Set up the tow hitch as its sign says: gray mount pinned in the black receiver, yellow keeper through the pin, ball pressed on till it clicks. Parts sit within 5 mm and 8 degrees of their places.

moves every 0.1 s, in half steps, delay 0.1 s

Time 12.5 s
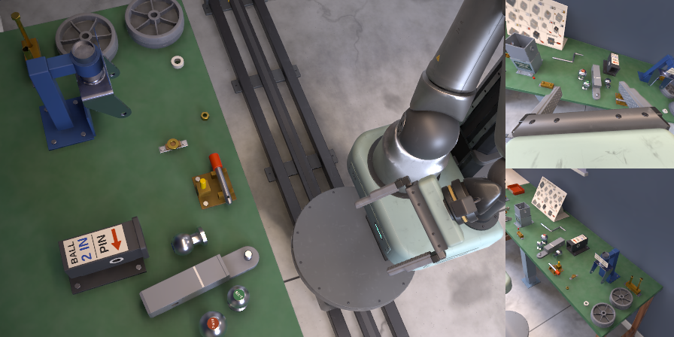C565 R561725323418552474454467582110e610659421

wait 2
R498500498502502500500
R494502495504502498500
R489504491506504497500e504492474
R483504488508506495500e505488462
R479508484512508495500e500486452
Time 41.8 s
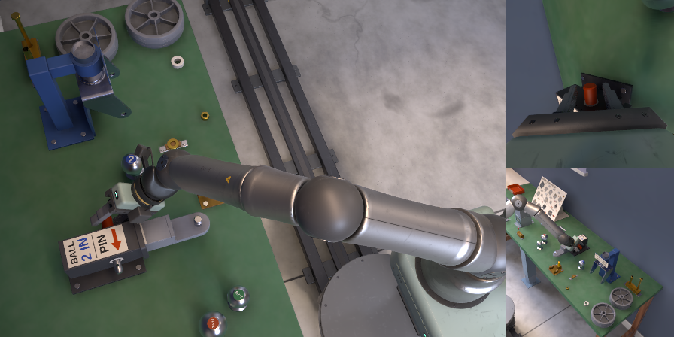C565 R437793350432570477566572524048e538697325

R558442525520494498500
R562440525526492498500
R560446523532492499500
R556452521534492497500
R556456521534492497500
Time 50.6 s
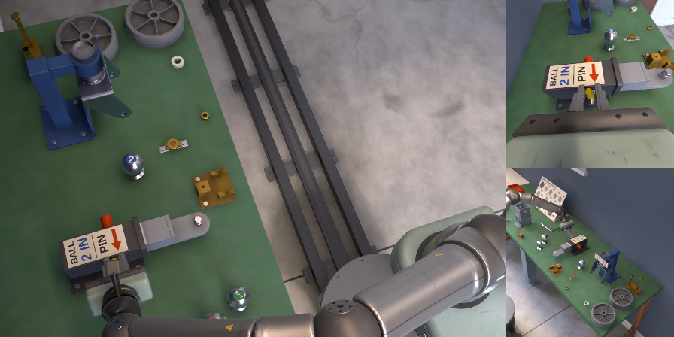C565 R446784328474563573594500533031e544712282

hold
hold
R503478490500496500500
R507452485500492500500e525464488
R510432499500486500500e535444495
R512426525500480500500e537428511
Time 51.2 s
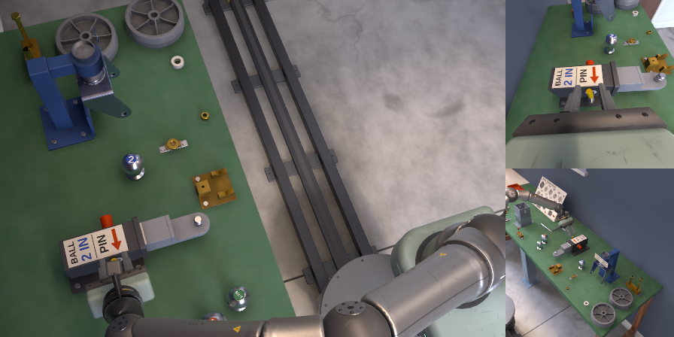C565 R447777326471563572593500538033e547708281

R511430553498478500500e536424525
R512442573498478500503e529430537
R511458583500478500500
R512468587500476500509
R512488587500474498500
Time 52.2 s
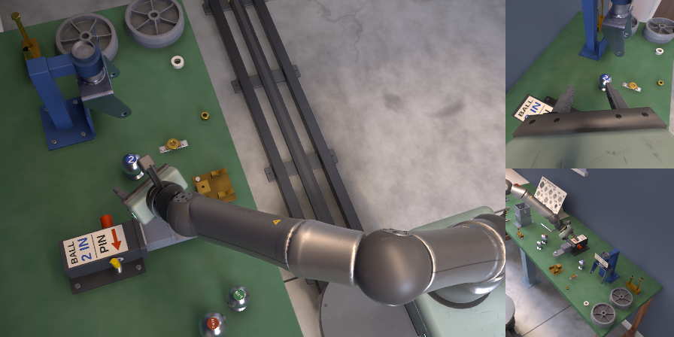C565 R452770366443564552567499575060e555683300

R509572559498478500500
R509570557500480500504
R508556543500484500500
R506538529500488500500
R503520516
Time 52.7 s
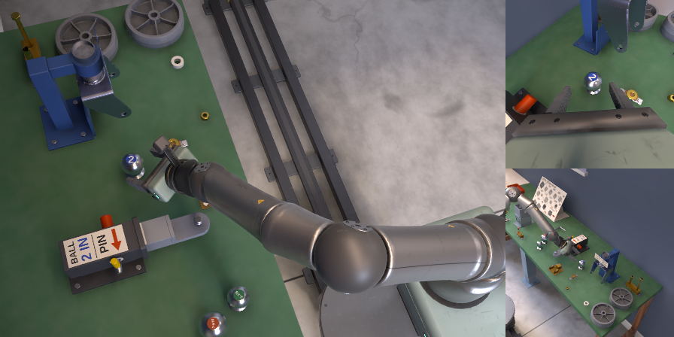C565 R454788380435564540552500585073e544694306

hold
hold
hold
hold
R487512509
R472526518
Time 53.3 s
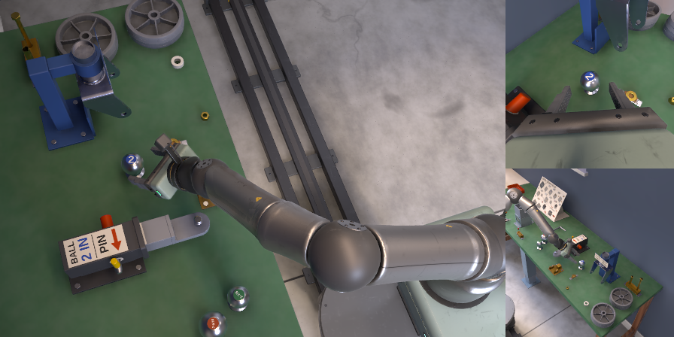C565 R454790382434564539551500586073e542696307

R466538521
R466540521
R470536517e478534526
R479528512
R487516507
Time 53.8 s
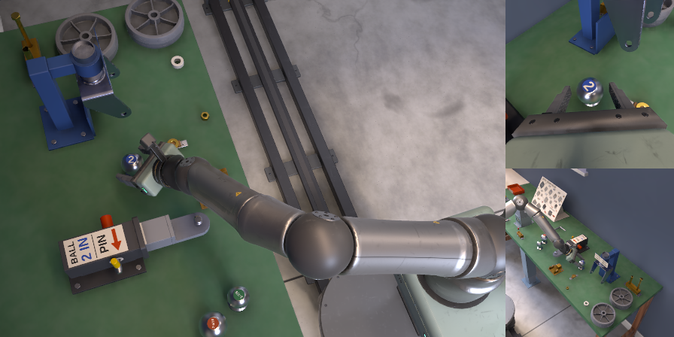C565 R445799387434564539551500586073e535705314

R492510503
hold
hold
R500500500500500500460
R500500500500500500460
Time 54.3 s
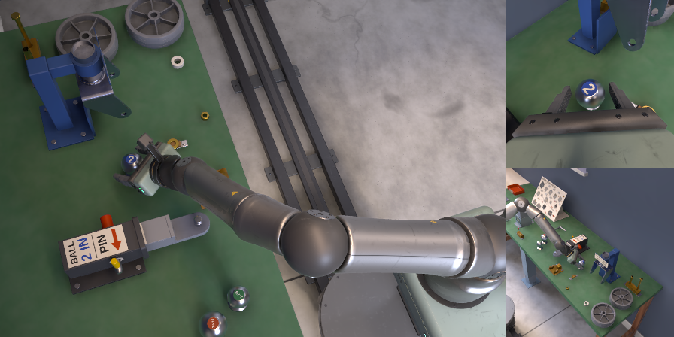C565 R444801388434564539551500586073e534708315

R500500500500500500460
R498500500500500500490
R498500500500500500490
R498500500500500500490
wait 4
R498472498500496502500
R500444496500494502500
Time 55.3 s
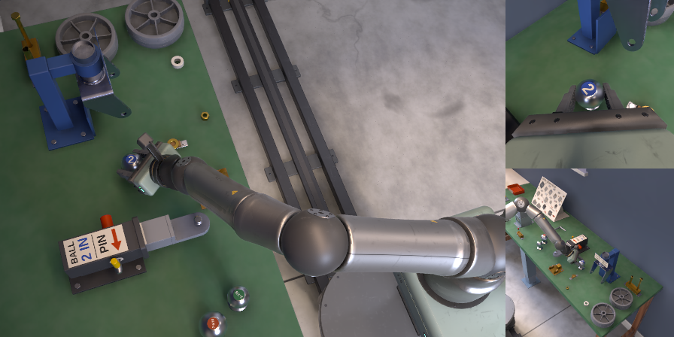C565 R444801388434564539551500586049e534708315

R513416489500490500500
R524406476500486500500
R542414457500484502500
R559438441500480500500
R568460430500478500500
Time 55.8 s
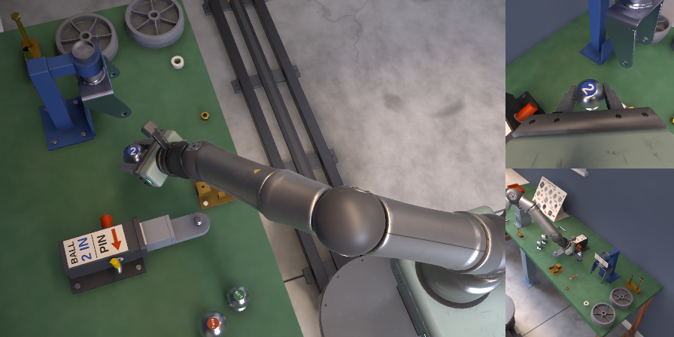C565 R449781383430564532541500591049e545689317

R575476428500478502500
R577484426500480502500
R577486426500480500500
R577490426500480500500e556460479
R570498430500480500500e550468482
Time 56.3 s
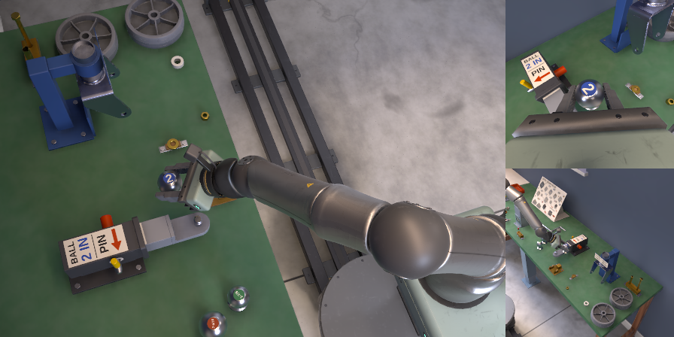C565 R470775363425563517522500598049e561675307

R551514448500484500500e521490484
R531526471500488500500e497508486
R515520487e491510491
R506506497e496504498
Re500500502
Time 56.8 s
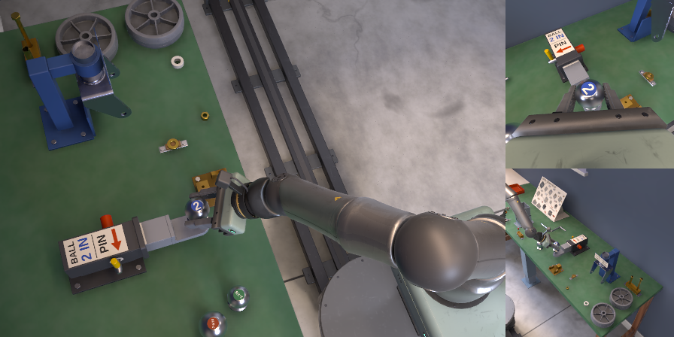C565 R482778352423563507509500600049e566673302

hold
R500498500
R500504500502500502500
R500512500
R500516500
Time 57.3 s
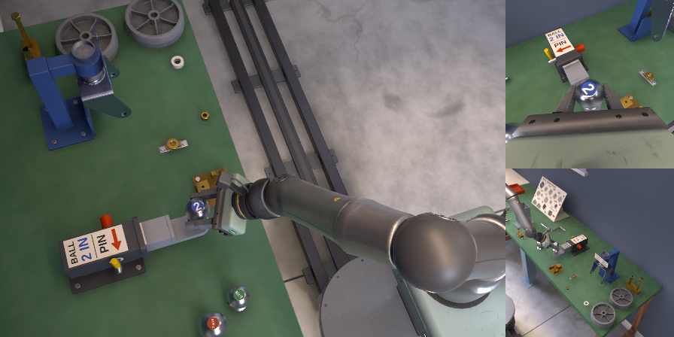C565 R482779352423563507509500600049e565673302

R500518500
R500522500
R500526500
R502522500
R502518498
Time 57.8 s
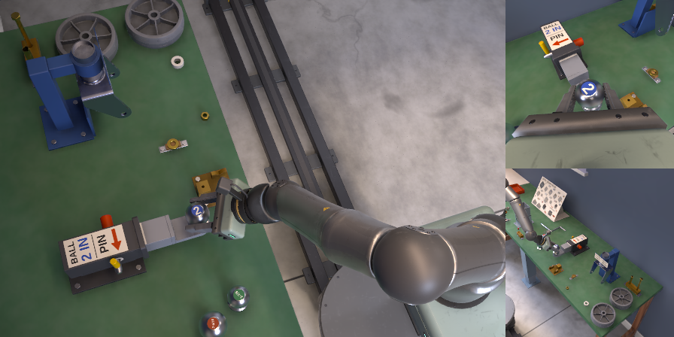C565 R482785352423563508509500600049e560679299

R502520498
R500526498
R500526498
hold
hold
R502510498
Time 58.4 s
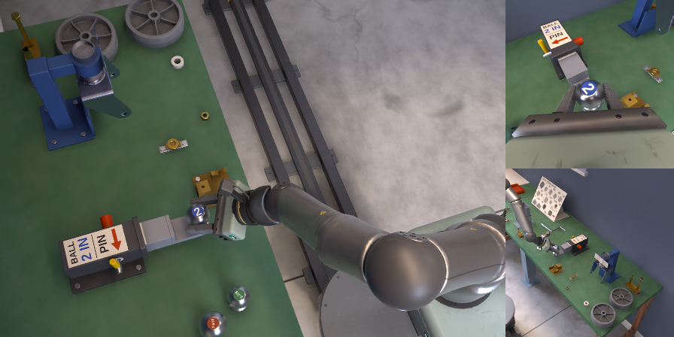C565 R482787352421561508510500600049e558681298

R502498498
R502494498
hold
R502496500500498500500
R502496500
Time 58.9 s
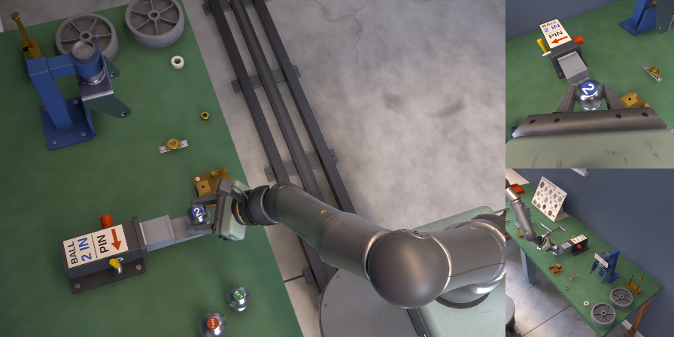C565 R482786352422563508510500600049e559680299

hold
R502498498500500500523
hold
hold
R500496500
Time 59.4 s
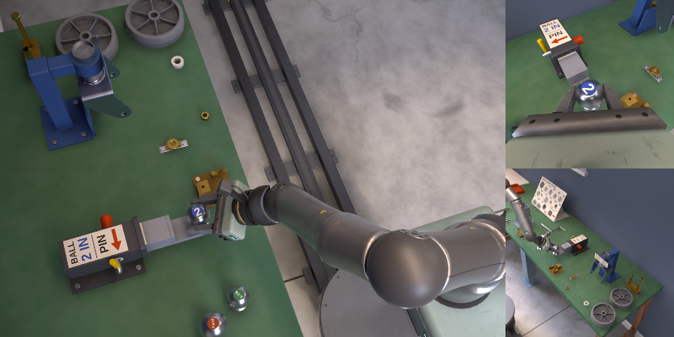C565 R482787352422562508510500600049e559680299

hold
R502500500
R504500500
R514486497
R528468496
